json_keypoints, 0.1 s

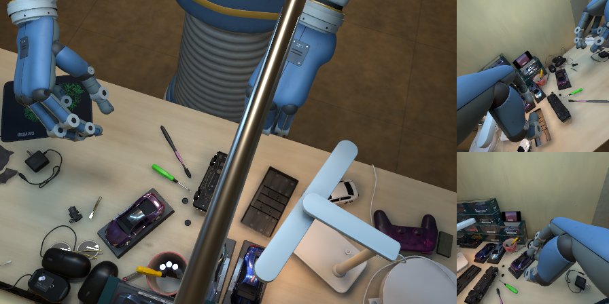R 653 -132 230, 7 61 -79, 100 -4 5, 36, tips 27 40 198, 42 102 200, 11 102 200, -18 65 106. L 543 206 263, 6 -1 -100, -98 16 -6, 17, tips 29 -42 177, 32 -100 179, 11 -70 120, -18 -64 106. Camera 1005 231 993, -44 -8 -90, -31 95 6
{"right": {"points": [645.1, -206.0, 324.6, 625.1, -131.3, 228.7, 680.9, -133.7, 231.5], "thumb": [26.8, 40.3, 198.3], "index": [41.7, 101.8, 199.9], "middle": [10.8, 102.5, 199.8], "ring": [-18.2, 65.0, 106.2]}, "left": {"points": [536.0, 206.4, 382.3, 525.4, 208.7, 261.4, 561.5, 202.8, 263.7], "thumb": [29.2, -42.3, 176.8], "index": [31.7, -99.8, 178.6], "middle": [10.7, -69.9, 120.0], "ring": [-18.2, -64.5, 106.3]}}

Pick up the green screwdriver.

{"right": {"points": [620.5, -217.5, 318.1, 604.5, -130.6, 233.4, 653.1, -133.0, 235.7], "thumb": [26.8, 49.3, 196.3], "index": [40.7, 96.8, 198.9], "middle": [10.9, 97.5, 197.8], "ring": [-18.2, 65.0, 104.2]}, "left": {"points": [556.3, 166.2, 346.9, 551.0, 166.8, 226.0, 581.5, 161.0, 228.6], "thumb": [29.2, -48.3, 175.8], "index": [31.3, -99.3, 178.4], "middle": [10.6, -70.1, 120.0], "ring": [-18.6, -64.9, 106.2]}}
